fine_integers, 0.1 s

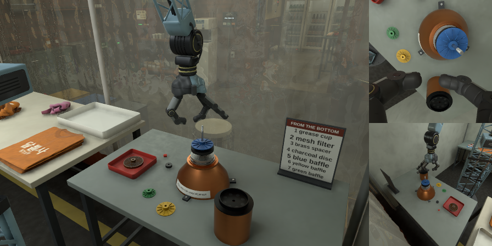R 428 -503 305, 1 -1 -100, 51 -86 2, 25, tips 0 -26 158, 30 124 157, 0 23 160, -30 125 157. Camera -402 -689 693, 88 22 -42, 22 -97 -3
42756,-50330,30539,30141,8339,101,2534,0,-2566,15770,3034,12446,15726,0,2299,15961,-3035,12501,15668

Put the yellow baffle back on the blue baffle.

38379,-47919,27823,30919,5156,11,2580,0,-2636,15698,3034,12364,15752,0,2301,15944,-3034,12529,15689
